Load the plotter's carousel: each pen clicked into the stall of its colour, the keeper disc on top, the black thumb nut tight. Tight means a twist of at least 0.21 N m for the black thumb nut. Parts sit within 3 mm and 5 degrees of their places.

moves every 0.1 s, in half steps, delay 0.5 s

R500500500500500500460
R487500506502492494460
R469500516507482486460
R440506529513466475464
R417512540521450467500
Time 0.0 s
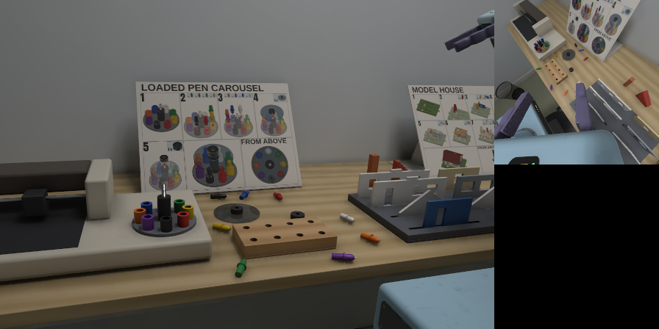C516 R595495441419551527529496596072e611431359

R404524548526442465500
R399532550528440465500
R402540547528442470500
R402550547529442472500
R407558545529444474500
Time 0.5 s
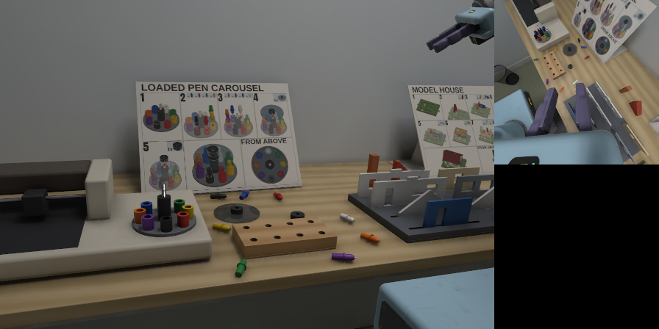C516 R583496447423563513503483599021e611432366

R410564542528444476500
R417572540529446479500
R420580539530446477500
R425586536528448476500
R431590530527450478500
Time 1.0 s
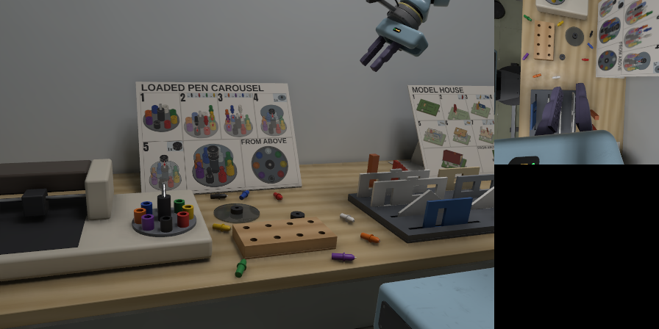C516 R556508460443582495445466576021e606438389

R438598529527452478500
R445604527528452476500
R453610523526454475500
R461614520524458475500
R469620516522460474500
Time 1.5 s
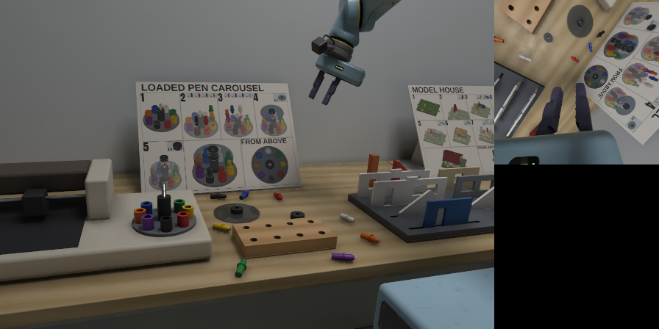C516 R535530470465593494410468529021e592450409

R476624513522462476500
R488602509516472480500
R497574503509484486500
R502540501507494494500
R504518499503498499500
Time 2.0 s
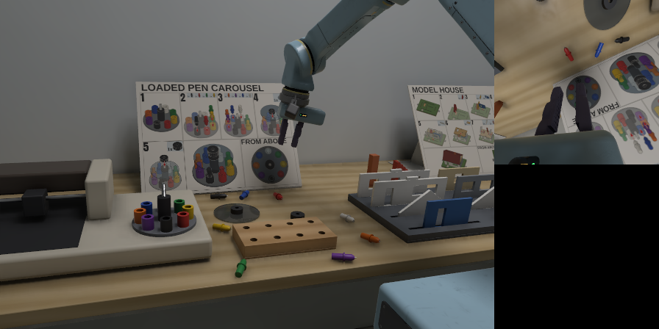C516 R521561476487599506402488483021e572466419

hold
hold
R500502500
R498520499
R497538501
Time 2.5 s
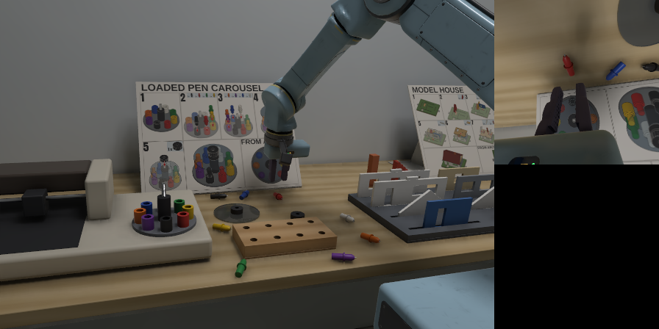C516 R519578477495599513405500468021e563475422

R497542503
R499538504
R502526505
R505518504
R506508502
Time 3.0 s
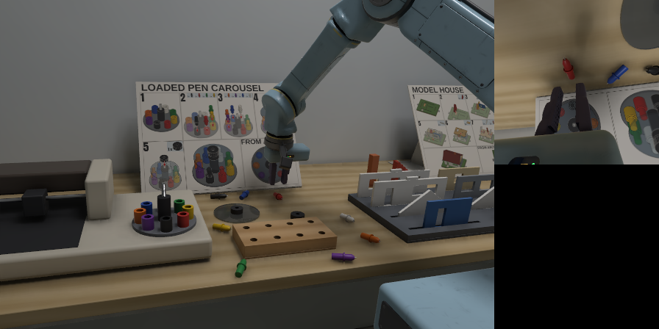C516 R519582477495599513405500468021e562477423

R506502502
hold
hold
R500500500500500500479
hold
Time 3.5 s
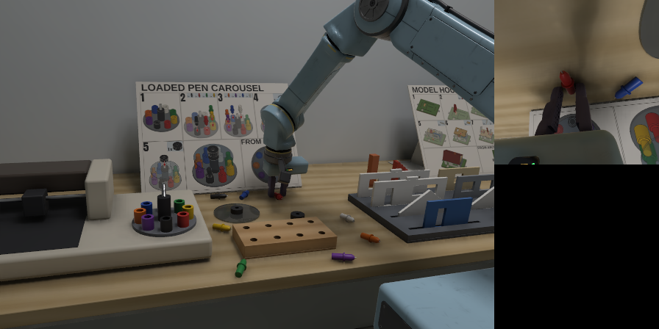C516 R520588478495599513405500468021e561481426

hold
hold
hold
hold
hold
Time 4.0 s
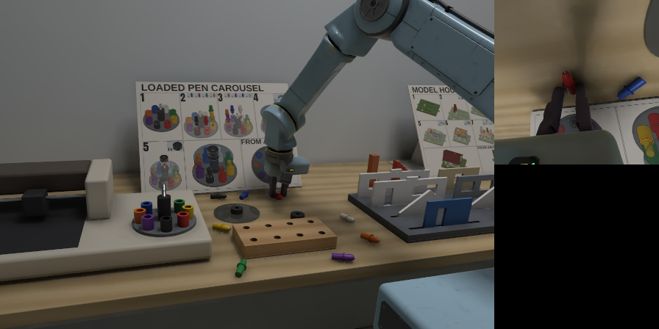C516 R520588478495599513405500468011e561481426

hold
R499476497500506500500
R496454492498516499500
R488454481498540499500
R481470470496568499500
R480486463496580499500
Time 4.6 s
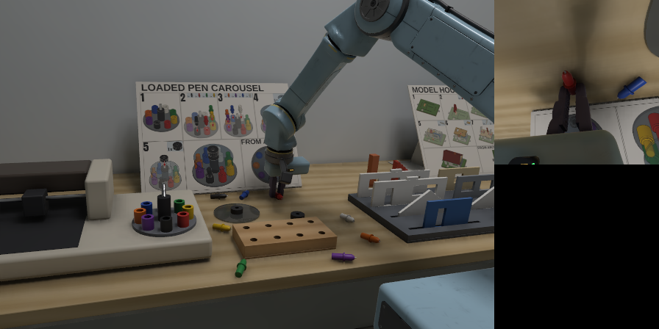C516 R520588478495599513405500468010e561481426

R481496463499582497500e453498459
R483506466501584498500
R485512471503580499500
R490518479503560499500
R495522490501538498500
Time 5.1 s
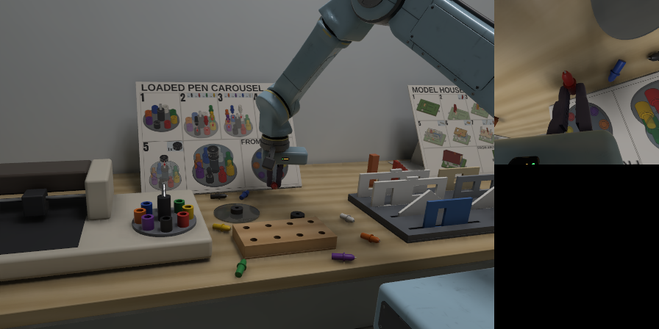C516 R517579472501599512401500513010e554475416

R499528497501518498500
R500530500
R500526500
R500516500
R500508500
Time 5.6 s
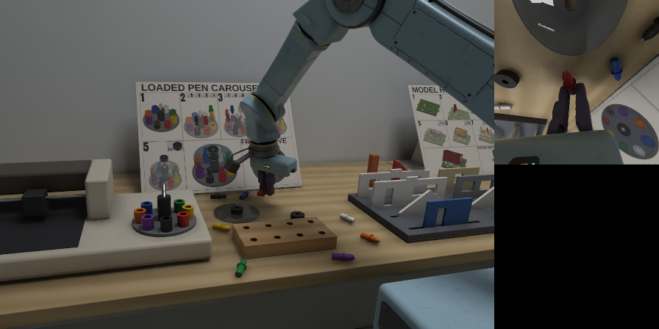C516 R514583465509599510427500568010e543478409

hold
hold
R500500500500502500500
hold
hold
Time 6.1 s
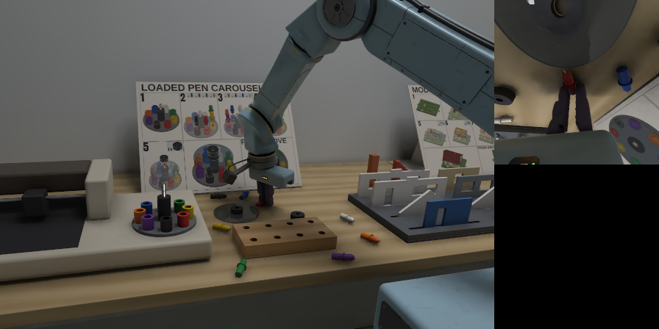C516 R514588465510599510428500570010e542482410

R500500500500500500511
hold
hold
hold
R500496500
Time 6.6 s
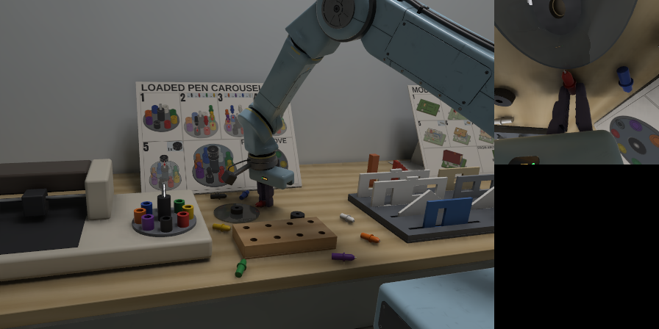C516 R514588465510599510429500570010e541482410

R497476503
R496456505499500502500
R498450506493500508500
R501458504486500514500
R504472506477500521500
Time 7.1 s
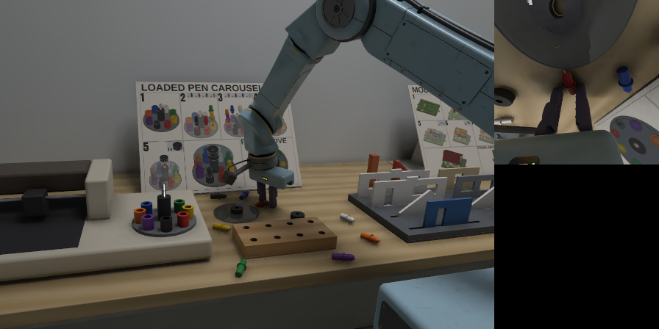C516 R514588465510599510429500570021e541482410

R506486507471500528500
R507494509467500531500
R505496508467498533500
R505498508465500536500
R507500511462500539500
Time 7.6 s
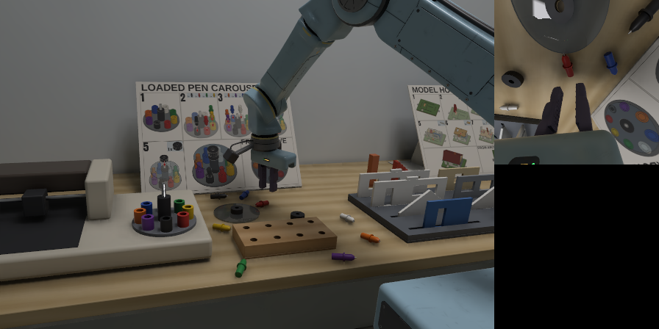C516 R513577466500600500429500570021e550476413

R507504509457500542500
R505506508457500542500
R502508505466500534500
R500510500478500524500
R499508497490500511500
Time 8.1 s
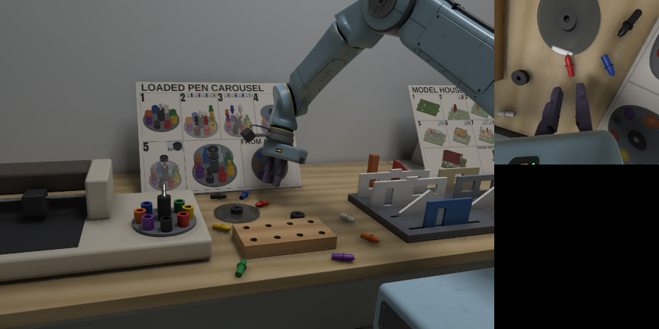C516 R515576469470590469429500570021e569482431

hold
hold
hold
R493518491500504500500
R486534480500506500500
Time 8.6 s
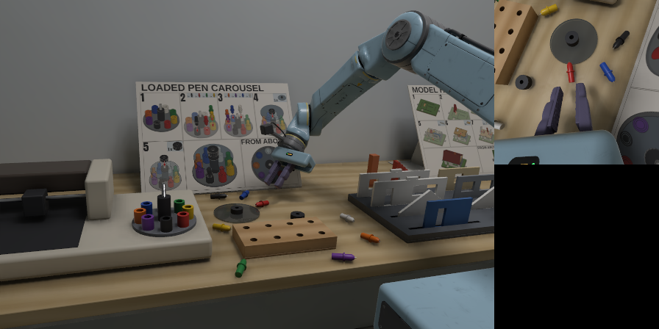C516 R516578470449569448429500570021e580495442

R483538477
R483532481500502500500
R490522488
R495512490
R501506492
R504502495
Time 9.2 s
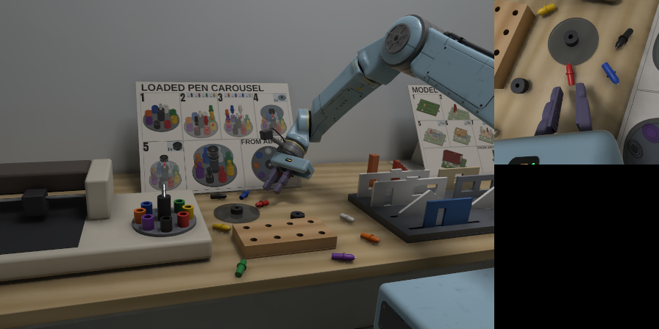C516 R514583467448568449430500572021e579497442

hold
hold
R500500500500500500479
hold
hold
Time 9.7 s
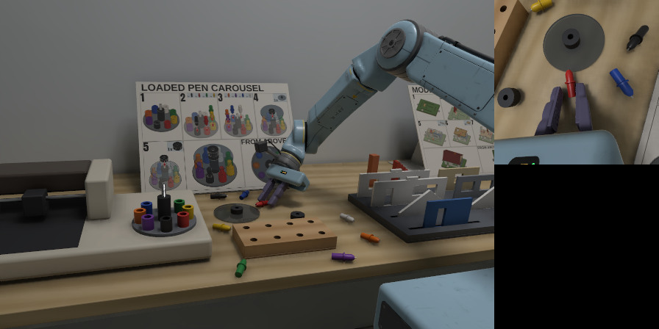C516 R512588464447568449431500572021e578498443

hold
hold
hold
hold
hold
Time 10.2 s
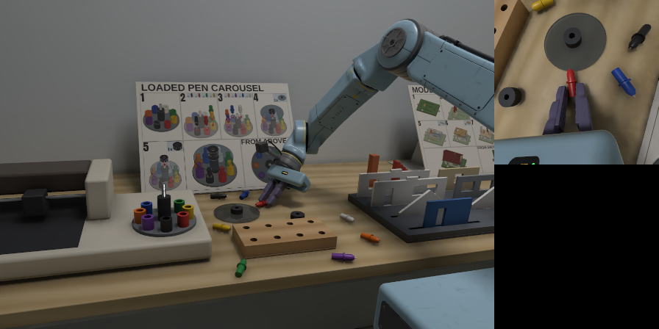C516 R513587464447568449431500572011e578498443

R497474497502498501500
R493444491507496505500
R481424472524484515500e518430475
R466420453544472527500
R457426437554464533500
R451438429560460533500
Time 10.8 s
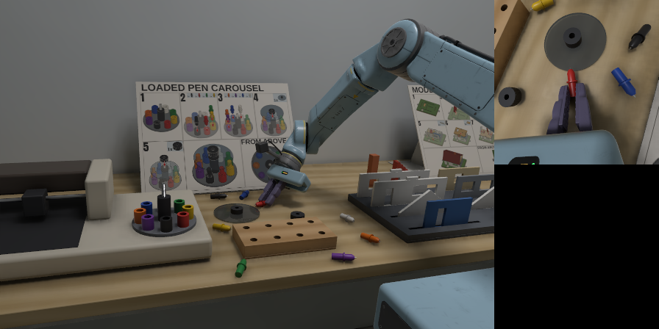C516 R513587464447568449431500572010e579496442

R450452426563458532500
R447460423564458528500
R448468426566460524500
R449472424566458522500
R448476421569456521500
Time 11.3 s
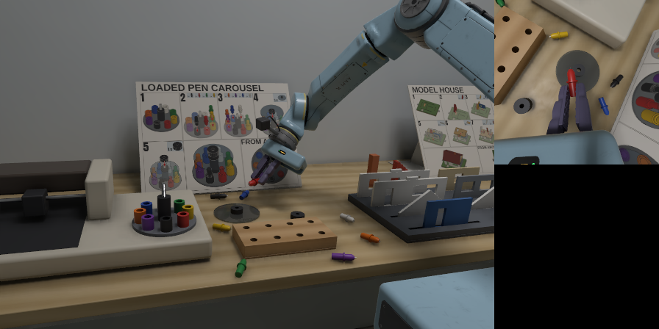C516 R505568453443572461421463549010e584476433

R448482426570456517500
R450486428571458515500
R451490429574456512500
R459498438571460509500
R464502446566464505500
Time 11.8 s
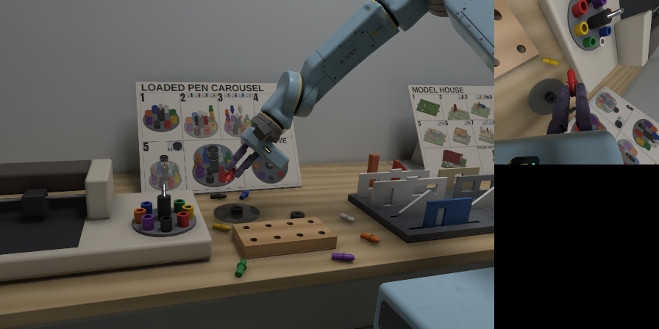C516 R492559434437575481426434490010e584467426

R473508458563466502500
R478514466559470500500
R486522480545478499500
R493526491528486500500
R498518499513494498500
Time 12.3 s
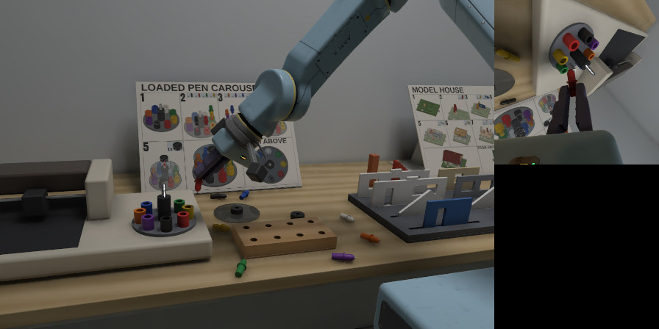C516 R478555413429571505455461419010e567459409

R500508500
hold
hold
hold
hold
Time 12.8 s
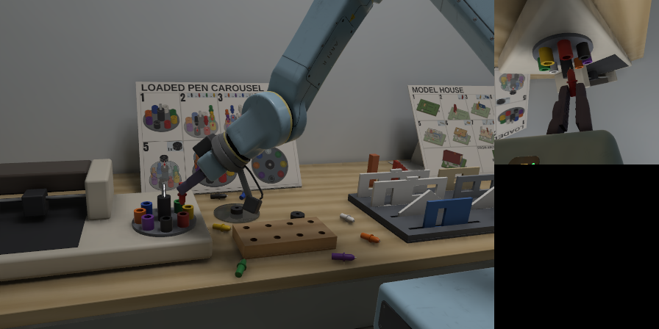C516 R473560407427566518475499403010e556458398

R499510502
R501520503502500501500
R500524500
R500524500
R500524500
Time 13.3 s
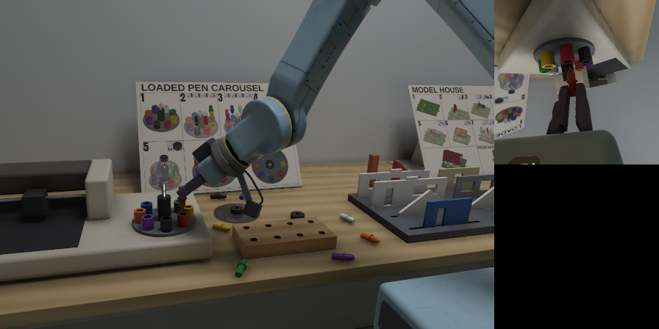C516 R473561407427566519475500403010e556458398

R500524500
R500520500
R500520500
hold
hold
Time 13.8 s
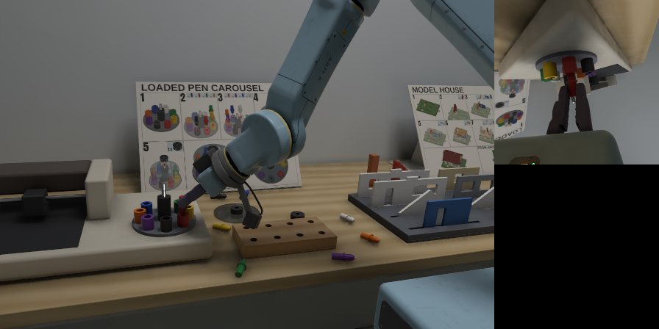C516 R473567407427565519475501403010e552463401

R497506501
R497496501
R499494502
hold
hold
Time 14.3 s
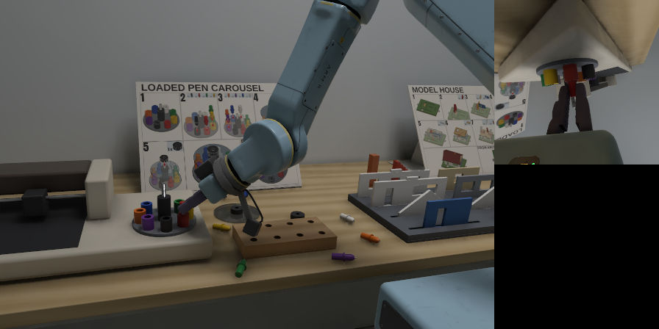C516 R474568407426564520475501403010e551464402

R497494501500500500510
R497494501500500500508
hold
hold
R502498501
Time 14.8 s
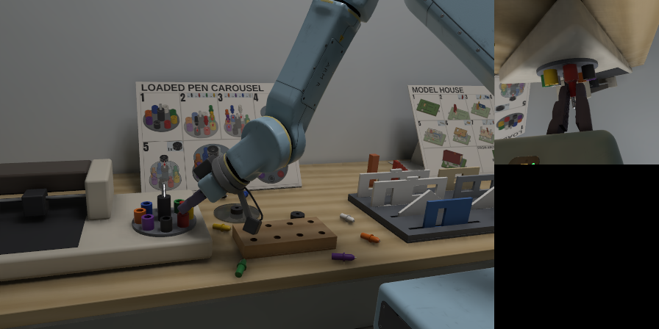C516 R473568407427566519475500403010e552463401

R501496496
R505484493
R509468493
R515460499499502497500
R521464508495504490500
R522476521490506479503
